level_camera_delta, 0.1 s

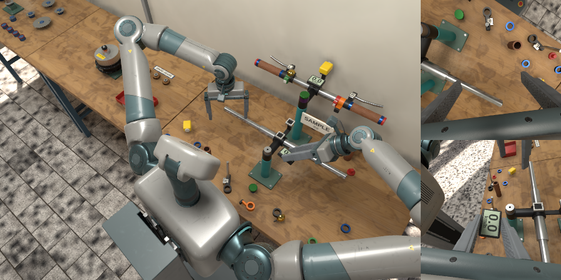R 182 974 602, -72 64 26, 58 36 73, 43. L -24 1022 827, 0 100 0, -100 0 3, 128. Base. Camera 1279, -8 82 57, 100 9 0

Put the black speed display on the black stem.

R497502544510500478490 L500500500500500500500 B500500500
